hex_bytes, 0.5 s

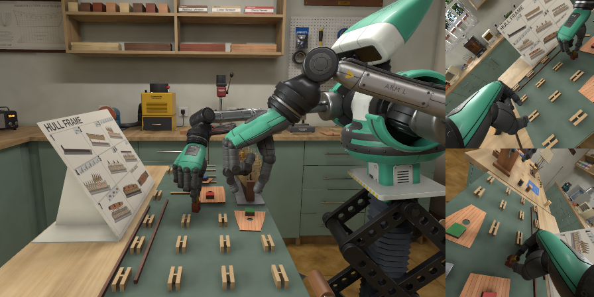R -72 281 776, -1 100 1, -24 0 -97, 4, tips 15 32 125, 16 59 126, 6 44 74, -10 40 66, -21 39 60. L 41 163 499, 0 100 1, 99 0 -13, 13, tips 15 -27 124, 15 -67 126, 7 -43 74, -10 -40 66, -22 -40 59. Base. Camera 335, 0 19 98, 100 -1 0

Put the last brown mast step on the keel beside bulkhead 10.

80A7C0766801802838FFF80C88B7E481A78C7DB8018037BB8027FC7C28118037B9800800800800800800DEE800800800800800800800800800800800800800800800800800800
